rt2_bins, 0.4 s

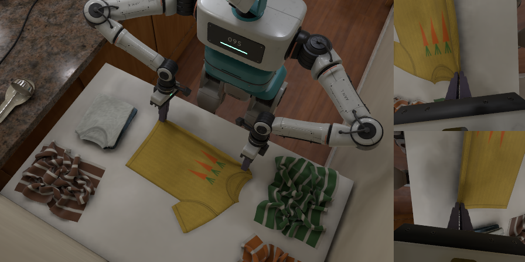R 350 -188 838, 27 -2 -96, 96 -7 27, 3. L 375 197 836, 27 -2 -96, -96 6 -27, 4. Base. Camera 877 272 2121, -38 -22 -90, -49 87 0

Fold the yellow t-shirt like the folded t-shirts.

0 112 130 117 129 120 128 255 113 128 118 127 120 129 255 128 128 128
